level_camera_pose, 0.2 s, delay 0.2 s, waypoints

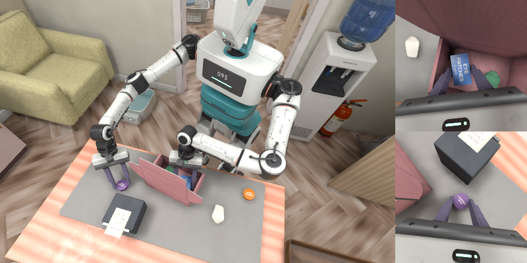R -290 847 343, 13 92 -37, -94 0 -33, 48. L -20 845 343, -3 94 -34, -99 0 11, 61. Base. Camera 875, 3 80 60, 100 -4 0
R427712336513592463406500467048 L495711336497594466401500511061 B500500500

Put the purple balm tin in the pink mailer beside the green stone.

R427711336513592463406500467043 L495704336
